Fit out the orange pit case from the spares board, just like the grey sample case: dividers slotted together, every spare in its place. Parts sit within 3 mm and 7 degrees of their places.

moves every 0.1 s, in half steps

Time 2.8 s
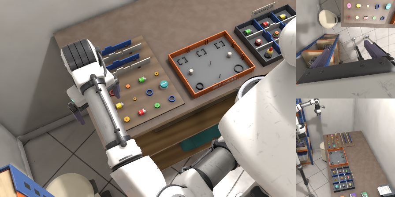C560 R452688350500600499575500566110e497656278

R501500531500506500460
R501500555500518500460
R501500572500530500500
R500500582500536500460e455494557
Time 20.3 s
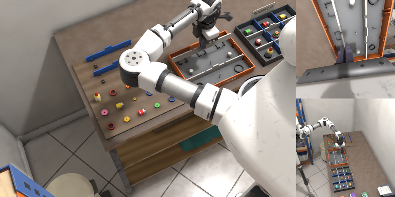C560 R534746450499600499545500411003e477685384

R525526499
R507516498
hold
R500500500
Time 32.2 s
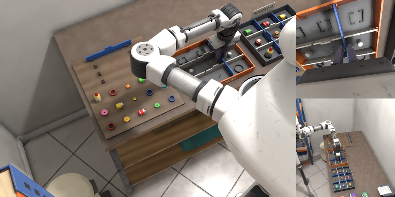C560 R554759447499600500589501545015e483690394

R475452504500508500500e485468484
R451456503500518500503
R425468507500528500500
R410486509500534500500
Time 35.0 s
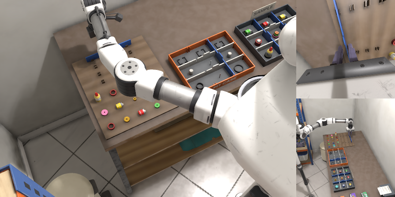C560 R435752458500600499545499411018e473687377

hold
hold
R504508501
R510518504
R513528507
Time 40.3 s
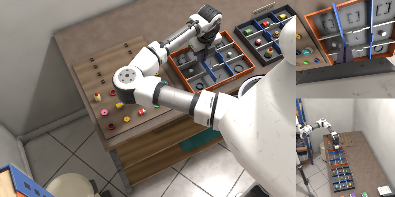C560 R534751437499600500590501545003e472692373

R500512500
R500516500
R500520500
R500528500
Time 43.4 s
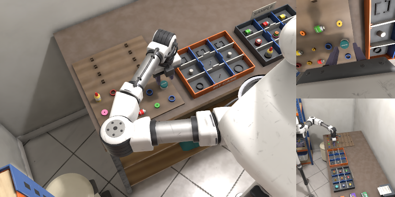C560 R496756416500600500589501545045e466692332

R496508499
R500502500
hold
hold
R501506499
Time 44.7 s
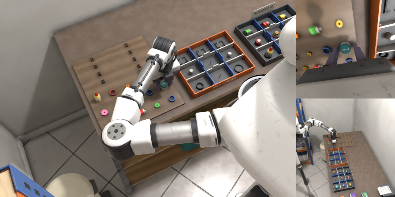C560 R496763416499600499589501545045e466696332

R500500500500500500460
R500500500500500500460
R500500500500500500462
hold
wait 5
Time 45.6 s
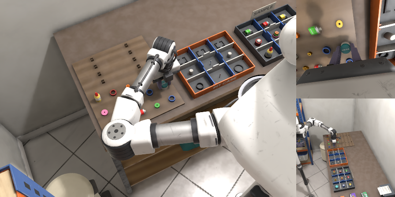C560 R496763416499600499589501545029e466696332

R501486501e497486500
R504468501e497480503
R519450504e496474510
R537440510e495472523
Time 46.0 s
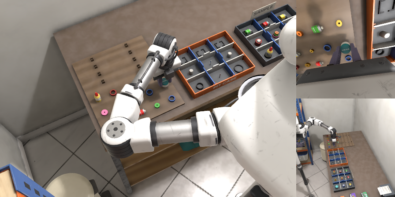C560 R497758416499600500589501545029e466693333

R563448517e495476544
R584462521
R601482526499500499500
R609492527
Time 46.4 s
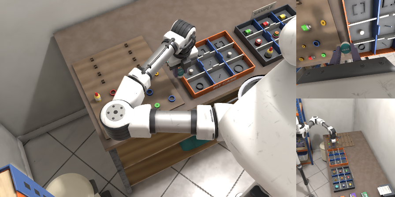C560 R511749420499600500589501545029e466690346

R611500527e514506600
R610500528e521504604
R612500530e531506611
R613500528e538502612
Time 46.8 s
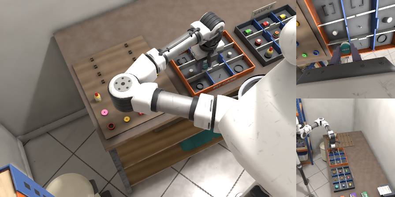C560 R534748426499600499589501545029e470691369

R611500527
R610500528
R604504529
R597512525
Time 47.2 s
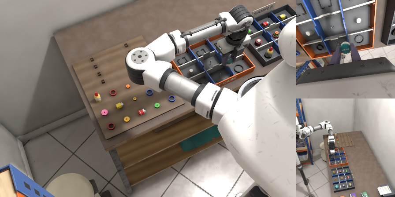C560 R558748433499600499589501545029e482692392

R573532518
R546548512e534522534
R520550505e515522511
R504538501e501516499
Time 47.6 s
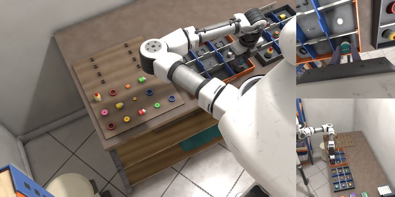C560 R572756436499600499589501545029e490696401

R500522500
hold
hold
hold
hold
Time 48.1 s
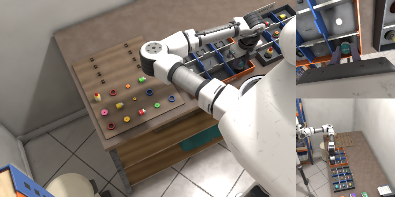C560 R572760437500600500589501545029e490698401

R500504500
R500510500
R500514500
R500514500
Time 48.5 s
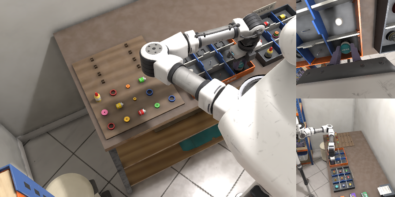C560 R572762437499600500589501545029e490699400

R500512500
R500512500
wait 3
R500500500500500500511
hold
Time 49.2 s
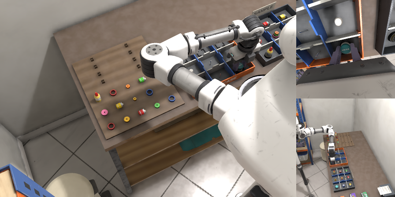C560 R572764437500600500589501545029e490700400

hold
hold
hold
hold
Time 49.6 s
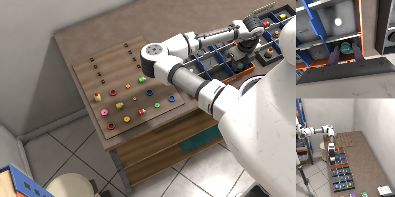C560 R572764437499600500589501545040e490700400

R500494500
R500480500
R496460499
R488444495e487468493
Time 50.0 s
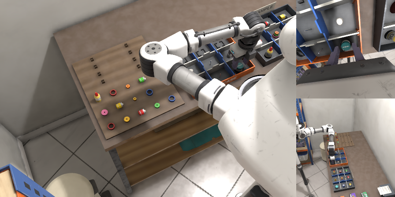C560 R571758436500600500589500545040e490698400

R466446487e472468474
R435464478e453478445
R411482469e437486417
R400494464e434488401
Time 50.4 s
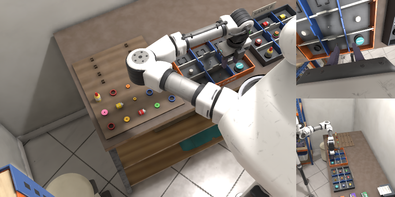C560 R559751432500600500589500545040e481693389

R394498462
R394500462
R394500462
R392502463e464488380
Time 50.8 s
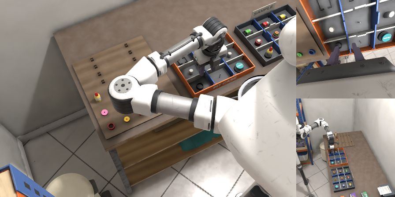C560 R534751422500600500589500545040e469692365

R391502462500500500500e474482378
R391500462
R394500462
R392500463
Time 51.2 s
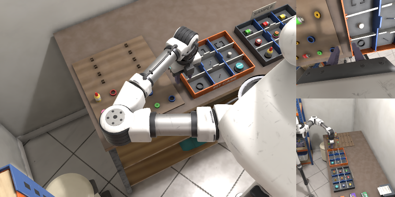C560 R511751414500600500589500545040e465690340

R391500462
R391500462e511490412
R392500463e513484422
R392500463e514488429
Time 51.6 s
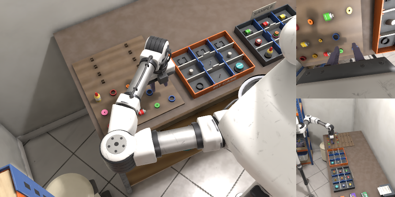C560 R491751407500600500589500545040e467688320

R392500460500500503500e516492439
R391500462e516494444
R392500463e514494458
R392502463e513496463
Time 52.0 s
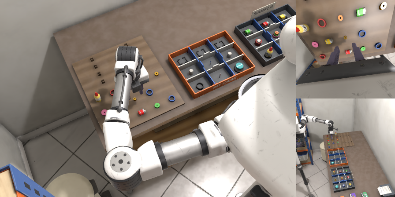C560 R466751397500600500589500545040e471686309

R394506462e510504474
R394504462e508496480
R404516465
R418532471
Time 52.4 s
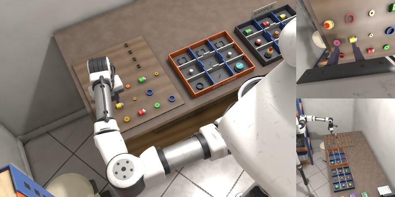C560 R447753390500600500589500545040e472687304

R440540480
R468540490
R490528499
hold
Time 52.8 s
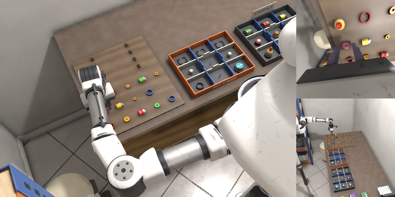C560 R438761387500600499589500545040e473692305

R500502500
hold
hold
R503508500
R503518500
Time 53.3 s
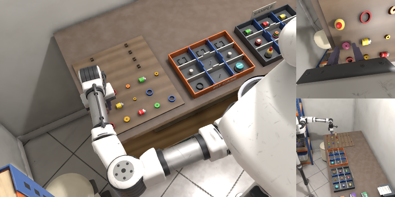C560 R439761387500600499589501545040e473692305

R503522500
R500520500e500506503
R500512500
hold
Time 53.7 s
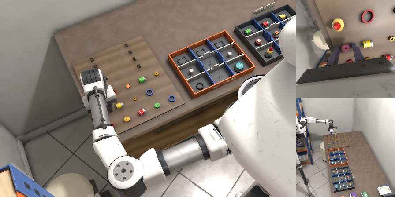C560 R439765387500600499589500545040e473694305

hold
R500500500500500500460
hold
hold
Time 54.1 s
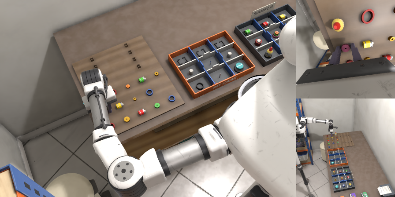C560 R439765387500600499589500545032e473694305

hold
hold
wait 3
R501486501
R504470501
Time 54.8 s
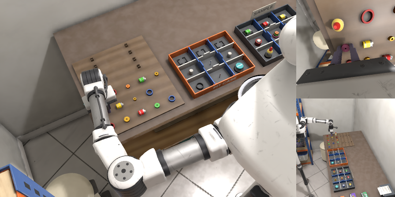C560 R439765387500600499589500545024e473693305

R516452506
R530442514e497466500
R553446528e496470504
R574462538e493480513
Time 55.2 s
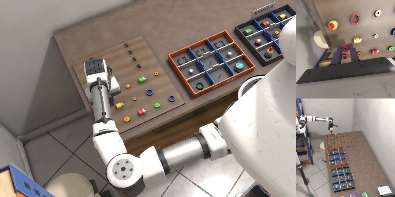C560 R445753390499600500589501545024e472688305

R588480546e491492522
R595492547e488498530
R598498550e486500539
R598502550e485502546
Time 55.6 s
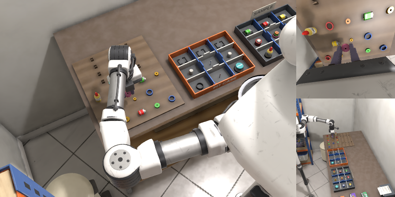C560 R462751399499600499589501545024e470687311

R600500551e485506552
R601500550e485508560
R601500550e486504568
R598502550e487506575
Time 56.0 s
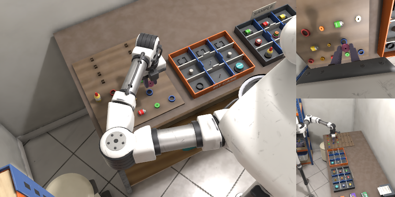C560 R486751411499600500589501545024e467688324

R597498551e490504584
R600500549e495508588
R600500549e499510592
R600500551e505506600
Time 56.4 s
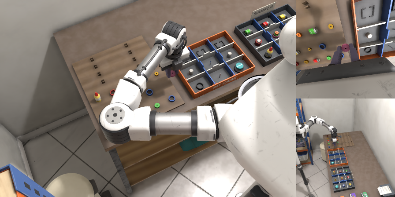C560 R504751421499600500589501545024e465689343

R600500551e511506603
R598500550e518504604
R597500549e524506601
R594504549e531510599
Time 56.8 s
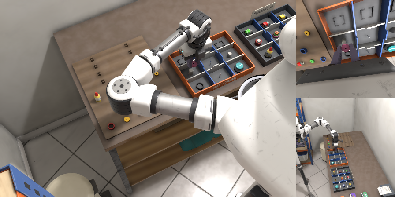C560 R525751432499600500589501545024e469690366

R588510546e535512592
R576518538e537512581
R549524524
R522526512
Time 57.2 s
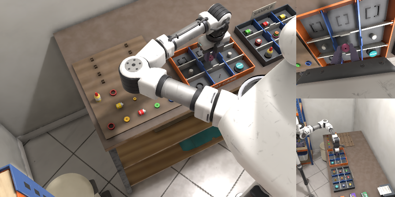C560 R542753441499600500589501545024e476692382

R506518503
hold
R500500500
hold
hold
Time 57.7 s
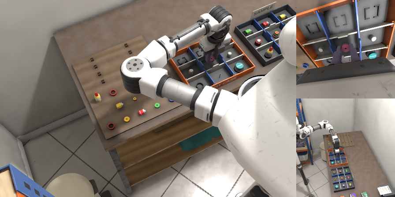C560 R544756442499600500589501545024e477694383

R500506500
R500512500
R500516500
R500518500
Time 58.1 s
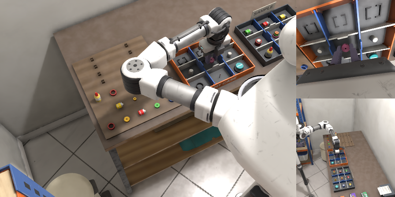C560 R544759442499600500589501545024e477695383

R500526500
R500532500
R500530500
R500524500
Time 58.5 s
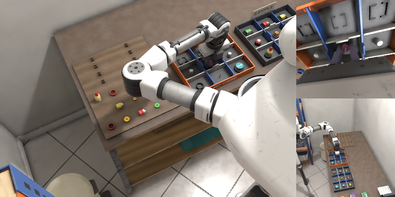C560 R544765442499600500589501545024e477698383

hold
R500504500
hold
hold
R500502500500500500510
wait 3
